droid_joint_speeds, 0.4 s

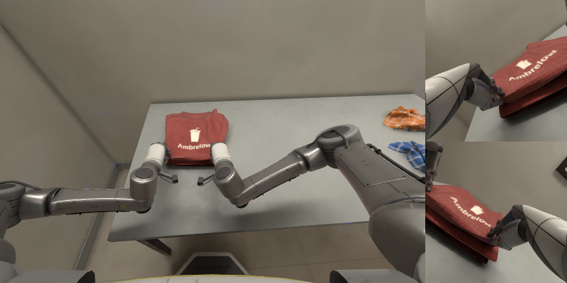R joints 62 34 -107 118 -14 -92 117, 554 -10 872, 48 5 -88, 87 9 48, 0, tips 17 44 135, 30 54 136, 8 56 137, -11 51 131. L joints 34 57 -81 125 -26 -79 103, 551 204 873, 48 3 -88, -87 -5 -48, 0, tips 17 -40 135, 28 -52 135, 5 -54 137, -11 -52 132. Torso joints 749. Base. Head 0 49. Camera 134 1 1445, 66 0 -75, 0 -100 0

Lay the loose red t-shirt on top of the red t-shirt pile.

[-0.05, -0.02, -0.03, -0.01, -0.05, -0.02, 0.01, 1.00, 0.000, 0.000, 0.000, 0.000, 0.000, 0.000, 0.000, 0.000, 0.000, 0.000, 0.000, 0.000, -0.06, -0.01, -0.02, -0.01, -0.07, -0.01, 0.02, 1.00, 0.000, 0.000, -0.002, 0.000, 0.000, 0.000, -0.001, 0.002, 0.000, 0.000, 0.000, 0.000, 0.000, 0.000, 0.000, 0.000, 0.00, 0.00]
